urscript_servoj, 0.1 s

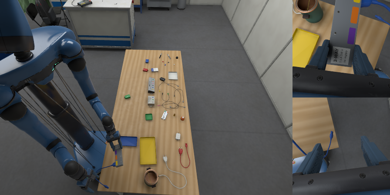R joints 6 7 115 3 -98 146, 535 -252 1081, 39 1 -92, 45 -88 18, 80. L joints -23 -6 112 7 -64 154, 498 17 1030, 57 -35 -74, -68 -71 -18, 49. Torso joints 845. Base. Camera 907 -208 2206, -33 50 -80, 84 54 -1
servoj([0.1054, 0.1168, 2.0008, 0.0513, -1.7189, 2.5489]) # right
rq_move(39) # right
servoj([-0.3929, -0.1083, 1.9543, 0.1189, -1.1175, 2.6951]) # left
rq_move(121) # left
set_torso([0.845])
set_base([0.000, 0.000, 0.0000])

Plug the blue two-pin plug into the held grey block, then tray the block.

servoj([0.1021, 0.1173, 2.0009, 0.0492, -1.7194, 2.5512]) # right
servoj([-0.2995, -0.0864, 1.9255, 0.2057, -1.1448, 2.5835]) # left
rq_move(148) # left
set_base([0.000, 0.000, -0.0001])
